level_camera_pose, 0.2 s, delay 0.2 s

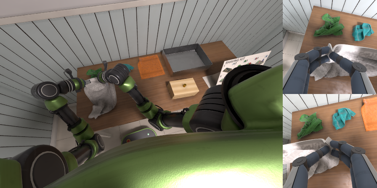R -209 549 379, -18 82 54, 97 7 21, 0, tips 0 -9 142, 12 8 145, -12 8 144. L -361 550 333, -18 82 54, 94 -3 35, 0, tips 0 7 142, 12 -8 145, -12 -8 144. Base. Camera 835, 0 90 43, 100 0 0
R448637345482582554597507521000t500500500i500500500m500500500 L410638333482582554594497535000t500500500i500500500m500500500 B500500500

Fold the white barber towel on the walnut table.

R451620350479572566597506524000t500514493i500489495m500489495 L413621338479572566593495536000t500487494i500511495m500512495
